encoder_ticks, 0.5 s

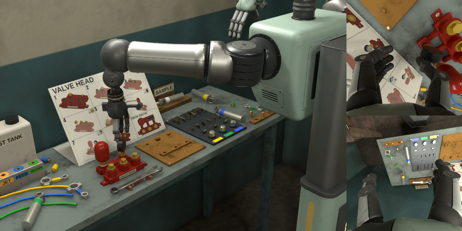R joints 151 36 -132 110 -75 43 62, 477 -241 396, 0 0 -100, 0 100 0, 126, tips 0 -75 145, 23 74 147, 0 74 147, -23 74 147. L joints 96 45 -114 82 -67 7 85, 596 325 85, 4 -5 -100, -73 68 -6, 50, tips 0 36 145, 23 -32 146, 0 -32 147, -23 -32 147. Torso joints 785. Base. Camera -693 1105 873, 70 -57 -43, -64 -77 -3
3768,2454,544,3300,1198,2540,2753,126,0,-75,145,23,74,147,0,74,147,-23,74,147,3136,2558,756,2983,1282,2127,3014,50,0,36,145,23,-32,146,0,-32,147,-23,-32,147,785,0,0,2048

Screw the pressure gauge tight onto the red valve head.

3767,2454,544,3301,1199,2540,2753,126,0,-75,145,23,74,147,0,74,147,-23,74,147,3168,2659,791,3116,1224,2083,3285,37,0,27,145,23,-28,147,0,-26,147,-23,-27,147,785,0,0,2048
